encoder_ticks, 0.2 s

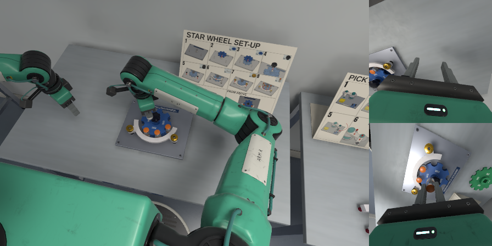R joints 61 16 -75 103 -117 102 139, 492 13 146, 0 -1 -100, 85 53 -1, 21. L joints 85 64 -106 125 -104 75 35, 447 297 148, 0 0 -100, 46 89 0, 60. Torso joints 770. Base. Camera 116 -201 825, 46 10 -88, 22 -98 1
2737,2232,1191,3225,715,3208,3630,21,3019,2779,844,3466,867,2899,2451,60,770,0,0,2048

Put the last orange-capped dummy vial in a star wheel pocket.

2725,2176,1169,3172,687,3187,3638,1,3018,2778,844,3466,867,2899,2452,60,770,0,0,2048
